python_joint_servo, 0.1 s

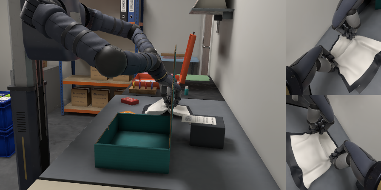R joints 63 26 -87 101 37 -59 50, 519 11 53, 0 0 -100, 83 55 0, 0, tips 15 41 122, 21 50 126, 2 48 125, -12 47 122, -28 49 110. L joints 73 49 -102 113 35 -50 63, 506 138 53, 0 0 -100, -92 39 0, 0, tips 18 -44 123, 18 -59 125, 6 -53 126, -13 -49 122, -28 -51 109. Torso joints 719. Base. Camera 522 -1161 386, -10 97 -24, 99 11 3
right.servo_j([1.094, 0.455, -1.517, 1.755, 0.640, -1.032, 0.872])
right.gripper.move(0.000)
right.move_thumb(0.015, 0.041, 0.122)
right.move_index(0.021, 0.050, 0.126)
right.move_middle(0.002, 0.048, 0.125)
right.move_ring(-0.012, 0.047, 0.122)
right.move_little(-0.028, 0.049, 0.110)
left.servo_j([1.275, 0.849, -1.774, 1.974, 0.613, -0.877, 1.100])
left.gripper.move(0.000)
left.move_thumb(0.018, -0.044, 0.123)
left.move_index(0.018, -0.059, 0.125)
left.move_middle(0.006, -0.053, 0.126)
left.move_ring(-0.013, -0.049, 0.122)
left.move_little(-0.028, -0.051, 0.109)
torso.move(0.719)
base.move(0.000, 0.000, 0.000)

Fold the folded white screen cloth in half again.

right.servo_j([1.128, 0.478, -1.508, 1.865, 0.648, -1.122, 0.934])
right.move_thumb(0.021, 0.075, 0.102)
right.move_index(0.018, 0.025, 0.112)
right.move_middle(0.005, 0.037, 0.119)
right.move_little(-0.028, 0.050, 0.109)
left.servo_j([1.335, 0.897, -1.781, 2.071, 0.656, -0.915, 1.091])
left.move_thumb(0.021, -0.080, 0.101)
left.move_index(0.020, -0.037, 0.116)
left.move_middle(0.005, -0.039, 0.119)
torso.move(0.720)
